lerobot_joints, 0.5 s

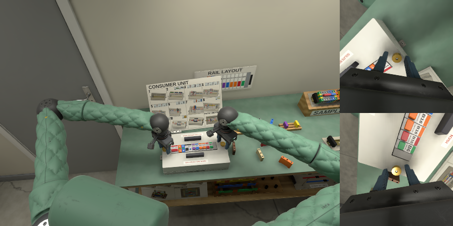R joints 84 60 -84 125 -93 92 109, 630 -257 91, 0 0 -100, 70 71 0, 45. L joints 96 36 -98 128 -90 83 -126, 564 35 91, 0 0 -100, 60 80 0, 45. Torso joints 620. Camera 9 -181 992, 65 19 -73, 18 -98 -10
{"right_j1.pos": 83.6, "right_j2.pos": 59.6, "right_j3.pos": -84.3, "right_j4.pos": 124.5, "right_j5.pos": -92.9, "right_j6.pos": 91.9, "right_j7.pos": 109.2, "right_grip.pos": 41, "left_j1.pos": 96.0, "left_j2.pos": 36.4, "left_j3.pos": -98.4, "left_j4.pos": 127.8, "left_j5.pos": -89.8, "left_j6.pos": 83.1, "left_j7.pos": -125.6, "left_grip.pos": 41, "t1.pos": 620.4}

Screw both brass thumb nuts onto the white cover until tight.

{"right_j1.pos": 86.5, "right_j2.pos": 60.4, "right_j3.pos": -82.2, "right_j4.pos": 125.0, "right_j5.pos": -89.2, "right_j6.pos": 94.8, "right_j7.pos": 109.1, "right_grip.pos": 41, "left_j1.pos": 99.3, "left_j2.pos": 37.2, "left_j3.pos": -96.4, "left_j4.pos": 128.8, "left_j5.pos": -85.3, "left_j6.pos": 84.7, "left_j7.pos": -125.9, "left_grip.pos": 41, "t1.pos": 621.9}
